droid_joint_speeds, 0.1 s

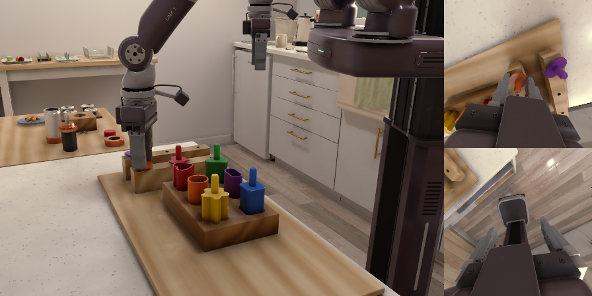R joints -22 9 21 135 0 16 22, 284 -98 241, 0 0 -100, 0 -100 0, 94. L joints 7 62 21 57 0 39 -15, 560 247 83, 0 0 -100, -13 -99 0, 36. Torso joints 834. Base. Camera 406 1091 397, -2 -95 -32, -100 2 1

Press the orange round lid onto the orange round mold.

[0.00, 0.00, 0.00, 0.00, 0.00, 0.00, 0.00, 0.00, 0.00, 0.00, 0.00, 0.00, 0.00, 0.00, 0.00, 0.62, 0.000, 0.000, 0.000, 0.00]
